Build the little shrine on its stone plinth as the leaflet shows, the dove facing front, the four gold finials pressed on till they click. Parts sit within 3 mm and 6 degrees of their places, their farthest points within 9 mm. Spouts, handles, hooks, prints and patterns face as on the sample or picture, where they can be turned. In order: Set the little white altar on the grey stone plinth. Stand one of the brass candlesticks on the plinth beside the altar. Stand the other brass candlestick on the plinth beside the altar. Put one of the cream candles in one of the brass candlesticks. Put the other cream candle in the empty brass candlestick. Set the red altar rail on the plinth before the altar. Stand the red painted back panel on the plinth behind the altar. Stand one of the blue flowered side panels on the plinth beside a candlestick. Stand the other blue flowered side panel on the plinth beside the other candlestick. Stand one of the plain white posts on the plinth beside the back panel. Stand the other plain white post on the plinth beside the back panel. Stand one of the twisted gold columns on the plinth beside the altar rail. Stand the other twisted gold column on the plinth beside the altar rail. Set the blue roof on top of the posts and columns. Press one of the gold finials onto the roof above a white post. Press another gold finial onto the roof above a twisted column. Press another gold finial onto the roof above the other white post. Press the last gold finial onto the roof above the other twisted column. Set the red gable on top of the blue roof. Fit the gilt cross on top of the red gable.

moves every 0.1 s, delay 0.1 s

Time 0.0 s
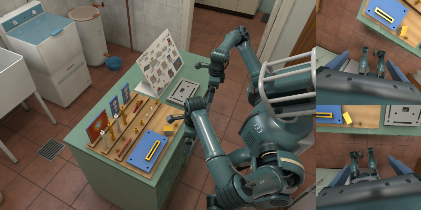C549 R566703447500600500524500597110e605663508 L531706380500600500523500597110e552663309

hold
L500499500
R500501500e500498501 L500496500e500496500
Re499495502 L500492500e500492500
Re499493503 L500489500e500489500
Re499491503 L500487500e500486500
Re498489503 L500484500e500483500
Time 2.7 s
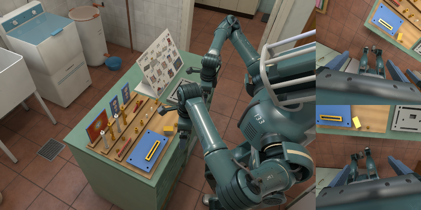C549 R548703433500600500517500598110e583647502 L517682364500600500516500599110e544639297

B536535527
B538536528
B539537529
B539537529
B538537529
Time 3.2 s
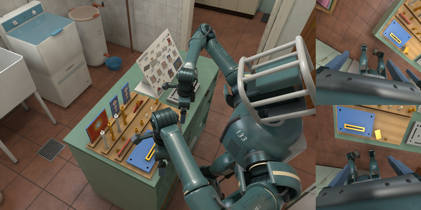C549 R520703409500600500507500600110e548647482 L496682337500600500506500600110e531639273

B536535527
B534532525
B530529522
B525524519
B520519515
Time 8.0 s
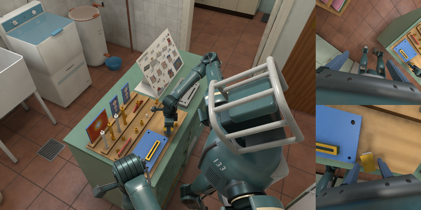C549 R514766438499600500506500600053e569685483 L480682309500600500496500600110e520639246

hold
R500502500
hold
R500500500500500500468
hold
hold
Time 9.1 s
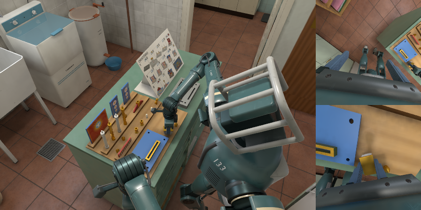C549 R514767438499600500506500600033e568685483 L480682309500600500496500600110e520639246

R500489507500505500500
R500488516500511500500
R501491524500516500500
R501494528500518500500
R500496529500519500500
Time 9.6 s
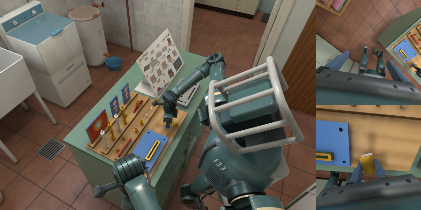C549 R515762447498600500527501596033e578685482 L480682309500600500496500600110e520639246

R500498528500519499500
R500499528500519499500
R500499529501519500500
R501498529501519500500
R501498529500519500500
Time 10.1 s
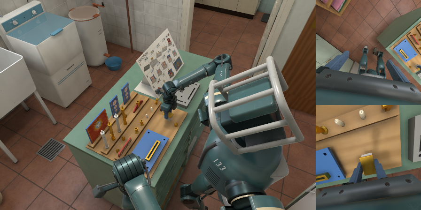C549 R515761462499600500558501581033e585685480 L480682309500600500496500600110e520639246

R501499528500519500500
R502499528500519500500
R503498528501519500500e509504497
R505497529501519500500
R506497528500519500500
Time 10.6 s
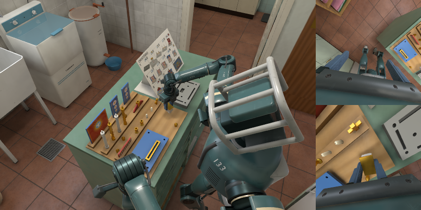C549 R517760477499600500583501556033e590687479 L480682309500600500496500600110e520639246

R508497528500519500500
R509497528500519500500
R511497528500519500500e509504496
R513496527500519500500e511505495
R515496527501519500500e511503495
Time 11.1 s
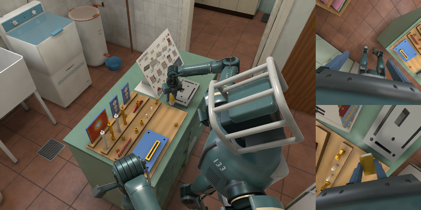C549 R524758493499600500598501520033e595688476 L480682309500600500496500600110e520639246

R516496527501519500500e508502496
R516496527500519500500
R516495527500519500500
R516495528500519499500
R517496527501519499500
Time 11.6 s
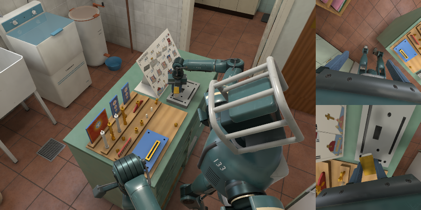C549 R532756506499600500599501488033e599688475 L480682309500600500496500600110e520639246

R517497527501519500500e503504498
R516498526501518500500
R514501524500516500500
R511503520500513500500
R508505514500510500500
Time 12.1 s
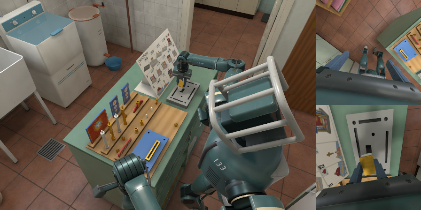C549 R540756519500600500591501458033e599689474 L480682309500600500496500600110e520639246

R506506509501507500500
R504507506501504500500
R502506503500502500500
R500505501
R500503501
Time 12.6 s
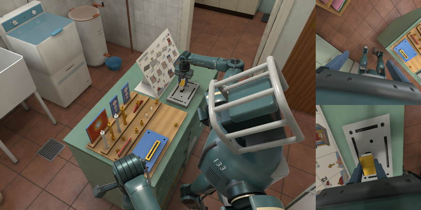C549 R542759522500600501588501452033e599689475 L480682309500600500496500600110e520639246

R500502500
R500501500
hold
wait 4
R500501499
R500503499500501500500
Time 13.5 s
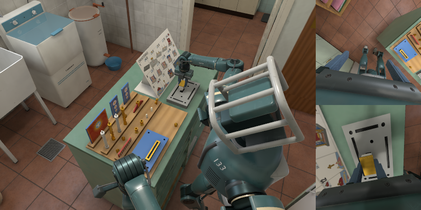C549 R542760522500600501588501452033e598689475 L480682309500600500496500600110e520639246

R501504499
R500505498
R500505498500501500500
R500505499e501505499
R500505500
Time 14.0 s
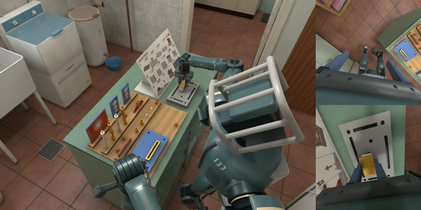C549 R542762521500600501587501450033e599690474 L480682309500600500496500600110e520639246

R500505500
R500504500
R500505500
R500507500
R500506500
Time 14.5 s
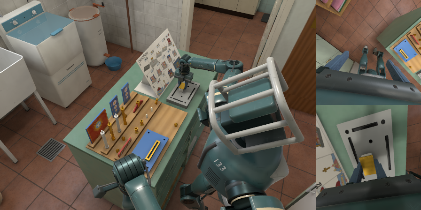C549 R542765521500600500587500450033e598691475 L480682309500600500496500600110e520639246

R500505500
R500505500
R500505500
R500504500
R500503500
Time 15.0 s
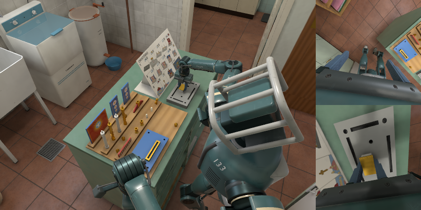C549 R542767521500600501587501450033e597691475 L480682309500600500496500600110e520639246

hold
hold
R500501500
R500501500500500500513
hold
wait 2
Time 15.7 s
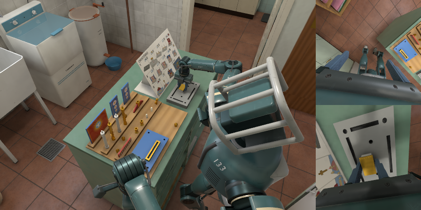C549 R542768521500600500587500450046e597691475 L480682309500600500496500600110e520639246

R500498500
R500492500
R499486498
R494480492e504499498
R487478484500500500497e504498498
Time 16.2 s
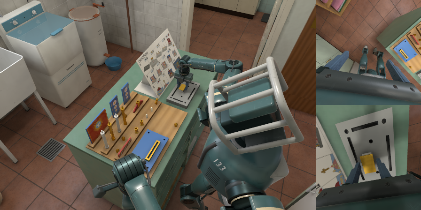C549 R541762520500600501587501450046e599690474 L480682309500600500496500600110e520639246

R477484473e499496501
R469493463499500500500e493496504
R464498457e487500506
R464500456499500500496
R464501457
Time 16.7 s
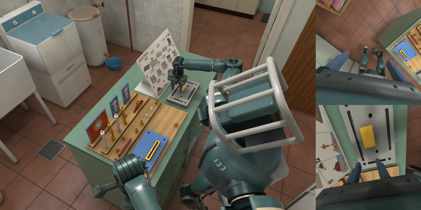C549 R527758503500600500587500450040e594689477 L480682309500600500496500600110e520639246

R464501458
R464499458e473500509
R463498459
R462496459
R462496459499500501497
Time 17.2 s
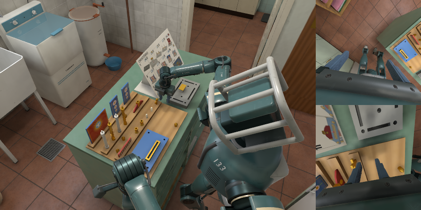C549 R507757482500600500587500450039e578687482 L480682309500600500496500600110e520639246

R462495460
R462494461
R463495462
R465498465
R471501470
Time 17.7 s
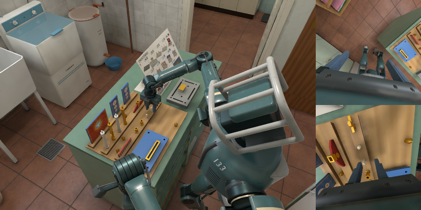C549 R486755461499600500587500450036e553682483 L480682309500600500496500600110e520639246

R477503477
R485506485
R491507491
R496507496
R498506498
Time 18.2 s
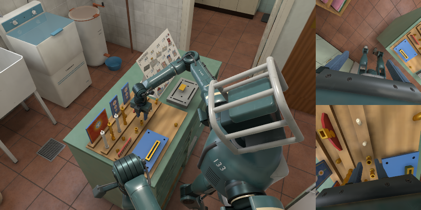C549 R477757452499600500587501450036e542681481 L480682309500600500496500600110e520639246

R499504500
hold
R500501500
hold
hold
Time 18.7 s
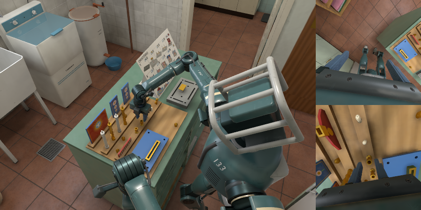C549 R476759452499600500587501450036e542681481 L480682309500600500496500600110e520639246

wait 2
R500504499500500499500
R500508497e494498499
R500513497e493499499
R500515499e494501499
R501514500e496502500
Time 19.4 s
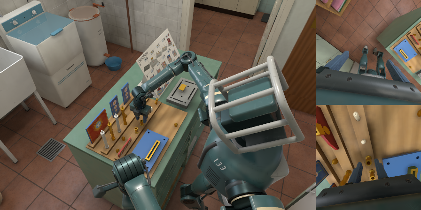C549 R476764451500600500587500450036e539681480 L480682309500600500496500600110e520639246

R500510500e497500499
R500505500
R500502500
hold
R500500500500500500472
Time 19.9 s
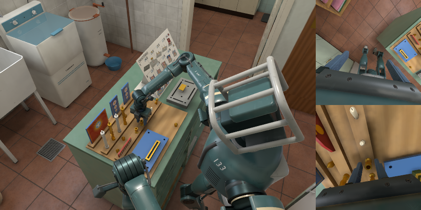C549 R476767451500600500587500450036e538681480 L480682309500600500496500600110e520639246

hold
hold
hold
hold
hold
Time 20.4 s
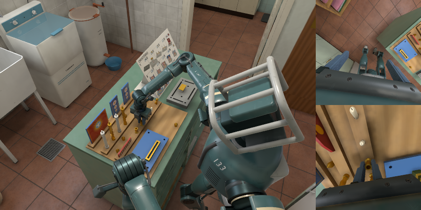C549 R476767451500600500587500450018e538681480 L480682309500600500496500600110e520639246

R500497500
R500492500
R500487500
R500484500
R506483505
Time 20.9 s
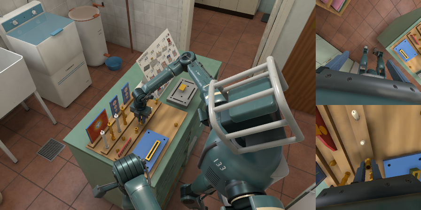C549 R476762451500600500587500450018e540680480 L480682309500600500496500600110e520639246

R517482513
R529483522
R538485529
R542488533
R543490534e559515500
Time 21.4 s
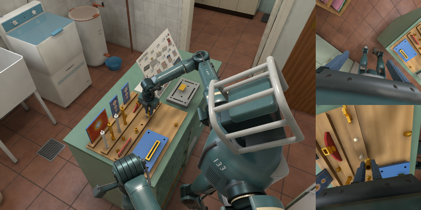C549 R492754463500600500587500450018e563683484 L480682309500600500496500600110e520639246

R543492536
R542493536
R541494539
R539495540
R537496542e535507487
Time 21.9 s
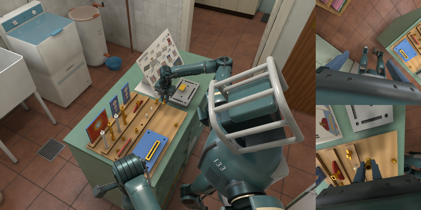C549 R515750482500600499587500450018e590689479 L480682309500600500496500600110e520639246

R535497544e530508487
R534498545
R533498546
R533499546e514499493
R533499546e509501495
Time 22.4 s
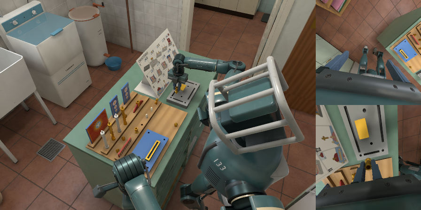C549 R534749505500600499587500450018e601691473 L480682309500600500496500600110e520639246

R533501546e505501497
R532504545e500501500
R529509541
R522515532
R516518522
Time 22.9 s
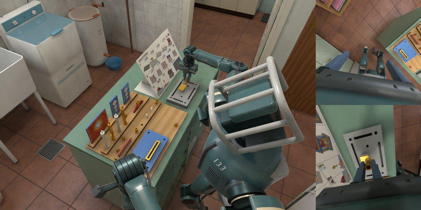C549 R551753527499600498587500450018e602691473 L480682309500600500496500600110e520639246

R509518513
R504515507
R501511503
R500507501
R501505500e499505500
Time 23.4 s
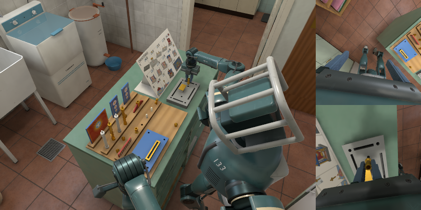C549 R553760530499600499587500450018e600692473 L480682309500600500496500600110e520639246

R500504500
R500503500
hold
R500500500
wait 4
R500501500
R500503500
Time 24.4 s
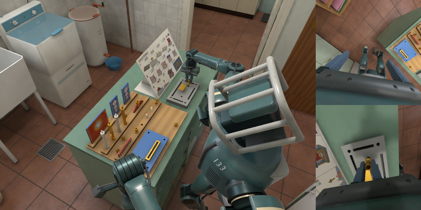C549 R554761531499600499587500450018e600694473 L480682309500600500496500600110e520639246

R499504499
R499505499
R500505500
R500505500
R500505500
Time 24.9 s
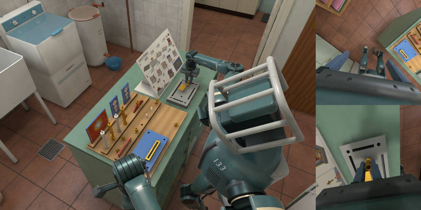C549 R553764530499600499587500450018e599694473 L480682309500600500496500600110e520639246

R500505500
R500505500
R500506500
R500506500
R500505500
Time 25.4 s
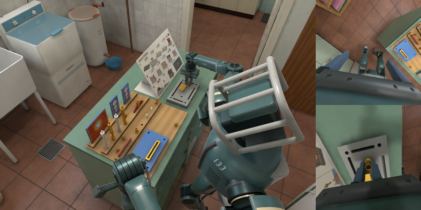C549 R553767530499600499587500450018e599695474 L480682309500600500496500600110e520639246

R500503500
hold
hold
R500501500
R500500500500500500513
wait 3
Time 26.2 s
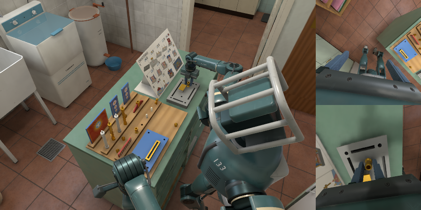C549 R553767530499600499587500450031e598695474 L480682309500600500496500600110e520639246

R500499500
R500493500
R499486499e503498499
R496479495e505497498
R491477488
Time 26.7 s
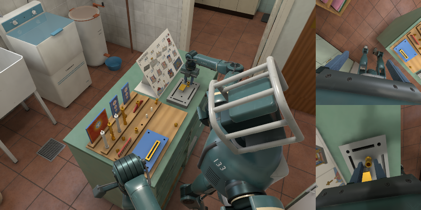C549 R552760529499600499587500450031e600694473 L480682309500600500496500600110e520639246

R480483476
R469492465500500500503
R464498459e498501501
R464500458e494502503
R465501459e492501504
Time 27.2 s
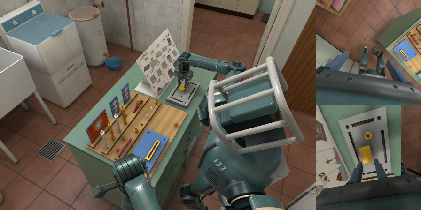C549 R537757513500600500587500450034e600692473 L480682309500600500496500600110e520639246

R465502459e488499506
R465502459e483499508
R465502459e480498509
R465502459e475498510
R465501459499500501503e472496510
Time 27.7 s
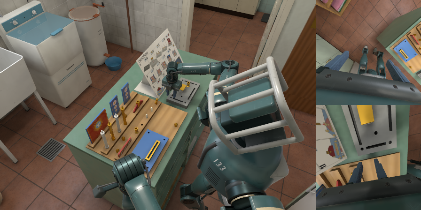C549 R518758491500600500587500450034e590691478 L480682309500600500496500600110e520639246

R464501458e468495510
R465500458e463494509
R465499459500500500500
R465497460
R465497459
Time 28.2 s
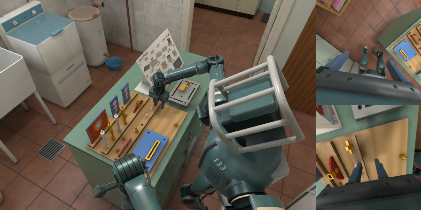C549 R498758470500600500587500450037e570687483 L480682309500600500496500600110e520639246

R465496459
R465494460
R465494461
R466495461
R468497464
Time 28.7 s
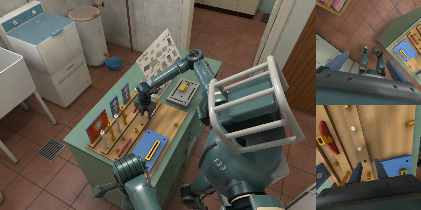C549 R479755449500600500587500450037e543678481 L480682309500600500496500600110e520639246

R474501470
R481504478
R488506486
R492507491
R496507496
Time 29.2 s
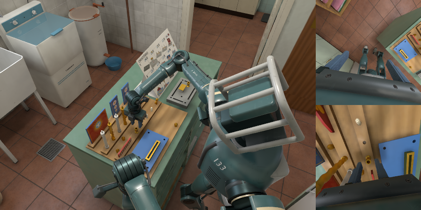C549 R469757438500600500587500450037e529676476 L480682309500600500496500600110e520639246

R498505498
R499503500
R500502500
hold
hold
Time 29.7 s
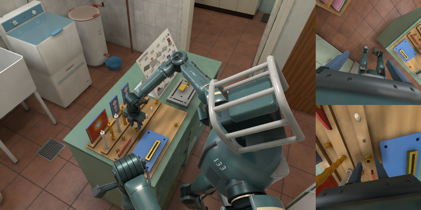C549 R469759438500600500587500450037e528677475 L480682309500600500496500600110e520639246

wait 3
R500504500
R500509500500499500500
R500514500
R500515500
R501514500
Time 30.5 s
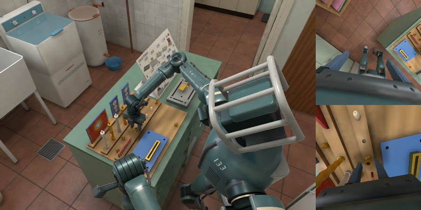C549 R469764438500600500587500451037e526678475 L480682309500600500496500600110e520639246

R500510500
R500506500
hold
hold
R500499500500500500471
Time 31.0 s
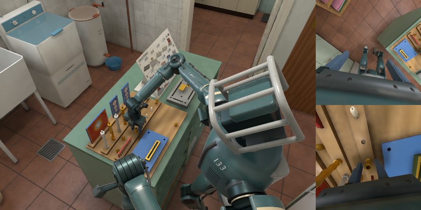C549 R469767438500600500587500451037e526679474 L480682309500600500496500600110e520639246

hold
hold
hold
hold
hold
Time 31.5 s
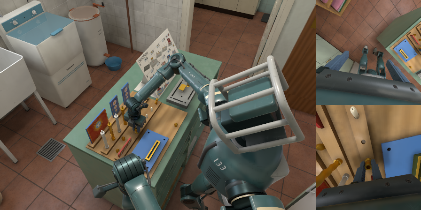C549 R469767438500600500587500451018e526679474 L480682309500600500496500600110e520639246

hold
R500495500
R500490500
R500486500
R502486501
R509486509
R519489519
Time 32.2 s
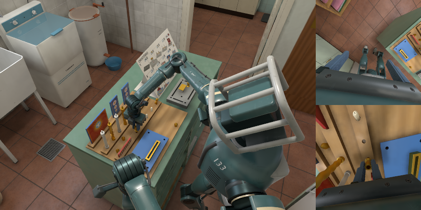C549 R470761438500600500587500451018e530678476 L480682309500600500496500600110e520639246

R529494529
R536498535
R539501537
R539502537
R539502538e555516504
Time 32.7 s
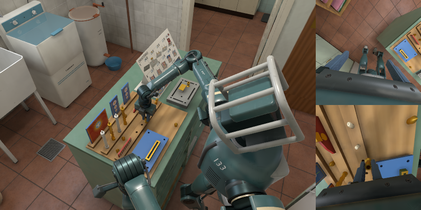C549 R487759455499600500587500451018e556682483 L480682309500600500496500600110e520639246

R538502538
R538502538
R538500539
R538499539e546510490
R537497539e542509488
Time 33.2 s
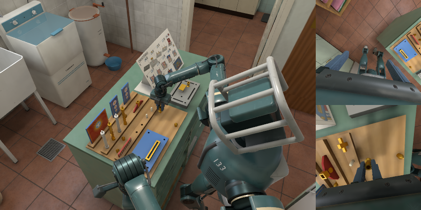C549 R510759477500600500587500451018e584689480 L480682309500600500496500600110e520639246

R536496539e537508487
R537495539500501499500
R536495539
R534496538
R529498533e517502491
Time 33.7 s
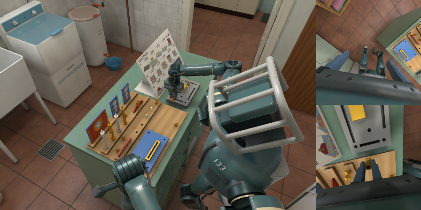C549 R528757495500600499587500450018e600690474 L480682309500600500496500600110e520639246

R524501526e512503493
R517504519e508502495
R512505513
R507506508
R505506505
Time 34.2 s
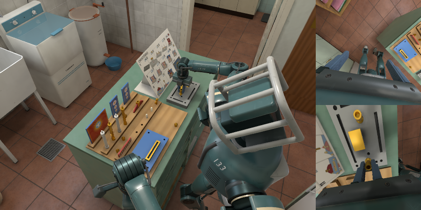C549 R539759506500600499587500450018e604691471 L480682309500600500496500600110e520639246

R503505503
R501504501
R500503500501500500500
hold
R500501500
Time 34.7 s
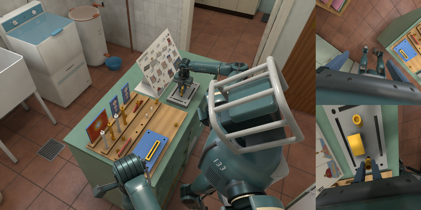C549 R540761507500600500587500450018e604691471 L480682309500600500496500600110e520639246

hold
hold
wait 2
R500501500
R501502500
R501504500
